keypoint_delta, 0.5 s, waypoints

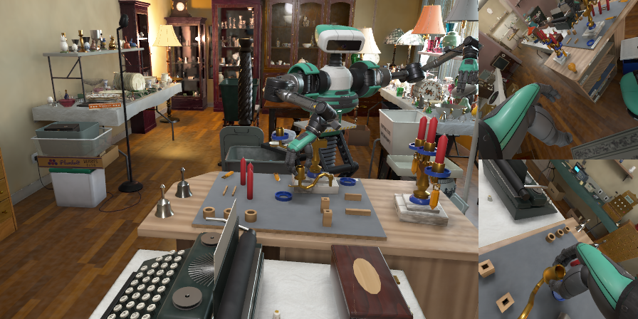R 211 450 1213, 5 100 -3, -96 4 -29, 24, tips 15 26 124, 23 65 125, 6 64 125, -10 43 56, -22 42 51. L 1041 237 1759, 2 100 3, 49 -4 87, 76, tips 15 -1 124, 24 -92 125, 6 -93 125, -10 -40 66, -21 -39 59. Base. Camera 609, 0 32 95, 100 0 0

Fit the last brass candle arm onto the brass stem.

R566468542481500515528499495t503526491i498487496m499488494r500500500l501499501 L500500501498500495502500503t500500500i500500500m500499500r500500499l500500500 B500500500
